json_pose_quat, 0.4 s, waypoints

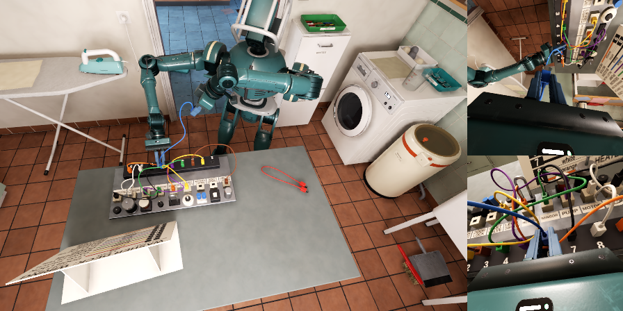R 591 -255 71, 72 43 -55, 51 -86 -1, 13. L 471 -113 367, 9 -55 -83, 99 16 0, 17. Base. Camera 1013 199 968, -55 -15 -82, -34 94 6
{"right": {"position": [0.591, -0.255, 0.071], "rotation": [0.130, -0.850, -0.228, -0.456], "gripper": 0.013}, "left": {"position": [0.471, -0.113, 0.367], "rotation": [0.223, 0.619, 0.729, -0.188], "gripper": 0.017}, "base": [0.000, 0.000, 0.000]}

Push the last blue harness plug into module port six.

{"right": {"position": [0.591, -0.255, 0.054], "rotation": [0.129, -0.852, -0.228, -0.453], "gripper": 0.000}, "left": {"position": [0.472, -0.113, 0.366], "gripper": 0.000}}
